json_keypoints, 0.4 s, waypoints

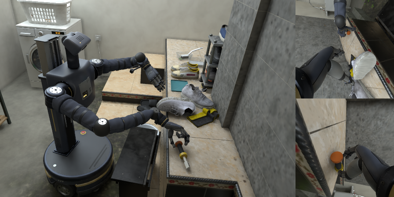R 778 -141 718, 45 -66 -60, 87 48 13, 51, tips 15 14 124, 24 80 125, 6 80 125, -10 40 67, -22 39 60. L 553 199 870, 62 29 -73, -42 91 1, 96, tips 15 12 123, 21 -106 124, 4 -107 125, -12 -107 122, -27 -101 104. Base. Camera 827 -1069 1564, -22 82 -53, 95 30 6
{"right": {"points": [723.3, -62.0, 789.7, 746.4, -158.2, 712.9, 808.6, -124.2, 722.4], "thumb": [15.0, 13.7, 124.2], "index": [24.0, 80.3, 125.1], "middle": [6.5, 80.1, 125.1], "ring": [-9.6, 40.2, 66.6], "little": [-21.6, 38.9, 59.5]}, "left": {"points": [479.1, 164.6, 957.8, 528.9, 252.0, 870.4, 577.2, 146.6, 869.4], "thumb": [14.7, 11.7, 123.1], "index": [21.2, -105.8, 124.2], "middle": [3.8, -106.7, 125.1], "ring": [-12.3, -106.7, 121.7], "little": [-27.1, -101.0, 104.0]}, "base": [0.0, 0.0, 0.000]}

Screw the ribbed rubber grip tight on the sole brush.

{"right": {"points": [696.4, -130.6, 840.7, 716.1, -176.4, 725.9, 775.7, -143.4, 744.8], "thumb": [15.1, 13.9, 124.2], "middle": [6.5, 79.7, 125.1], "ring": [-10.5, 39.5, 66.4], "little": [-21.5, 39.2, 59.4]}, "left": {"points": [479.0, 164.1, 957.9, 528.8, 251.6, 870.6, 577.2, 146.2, 869.5], "thumb": [14.7, 11.8, 123.2], "index": [21.1, -106.4, 123.9], "middle": [4.0, -106.5, 124.9], "ring": [-12.4, -107.6, 121.8], "little": [-27.6, -104.4, 102.3]}, "base": [-0.1, 0.0, 0.000]}
